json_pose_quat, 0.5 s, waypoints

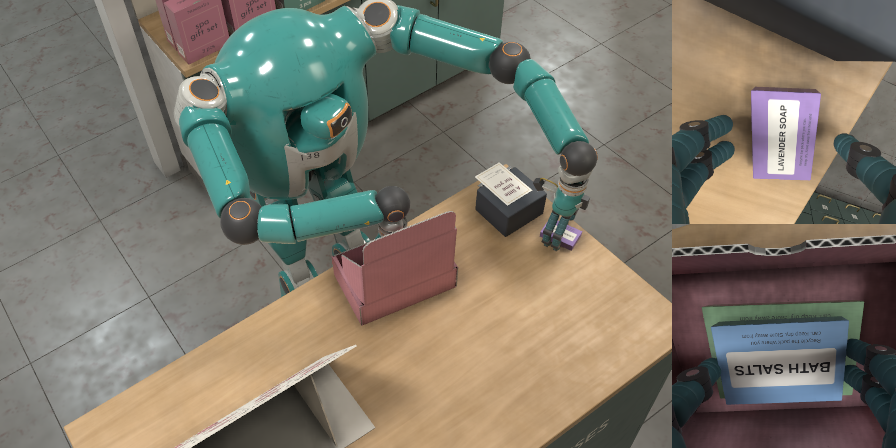R 482 -35 38, 0 0 -100, 15 99 0, 96, tips 0 -58 145, 12 55 147, -12 54 146. L 594 353 27, 0 0 -100, -38 93 0, 81, tips 0 49 145, 12 -49 147, -12 -48 147. Base. Camera 1335 -584 1459, -57 28 -77, 52 85 -8
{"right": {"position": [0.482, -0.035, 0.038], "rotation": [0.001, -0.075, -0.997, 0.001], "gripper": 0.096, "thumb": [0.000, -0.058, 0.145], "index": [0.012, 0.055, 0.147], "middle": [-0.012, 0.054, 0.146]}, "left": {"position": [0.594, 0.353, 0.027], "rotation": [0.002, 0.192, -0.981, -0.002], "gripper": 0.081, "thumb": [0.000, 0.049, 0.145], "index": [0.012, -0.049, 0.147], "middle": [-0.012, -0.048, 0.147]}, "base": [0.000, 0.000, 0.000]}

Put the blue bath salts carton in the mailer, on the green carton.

{"right": {"position": [0.482, -0.034, 0.060], "rotation": [0.000, -0.072, -0.997, 0.001], "gripper": 0.112, "thumb": [0.000, -0.066, 0.145], "index": [0.012, 0.063, 0.147], "middle": [-0.012, 0.064, 0.146]}, "left": {"position": [0.594, 0.354, 0.019], "rotation": [0.001, 0.192, -0.981, -0.001], "gripper": 0.068, "thumb": [0.000, 0.045, 0.145], "index": [0.012, -0.040, 0.147], "middle": [-0.012, -0.039, 0.147]}}
